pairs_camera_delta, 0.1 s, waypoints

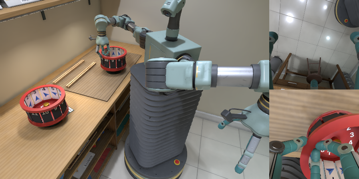R -232 -258 1283, -4 79 61, 70 -42 58, 15, tips 0 -23 146, 8 7 142, -10 9 143. L 315 162 495, -3 79 61, -43 -56 71, 142, tips 0 82 147, 71 -41 147, -71 -41 147. Base. Camera 759, 3 -79 -61

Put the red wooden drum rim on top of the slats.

R: position x=+0 y=+0 z=+0 rotation rx=-0.4 ry=-0.1 rz=-0.7 grip=+2 thumb thumb_x=+0 thumb_y=-2 thumb_z=+0 index index_x=+1 index_y=+1 index_z=+0 middle middle_x=-2 middle_y=+1 middle_z=+0 | L: position x=+0 y=+0 z=+0 rotation rx=+0.0 ry=+0.0 rz=+0.1 | base forward=+0 left=+0 turn_left=+0.0
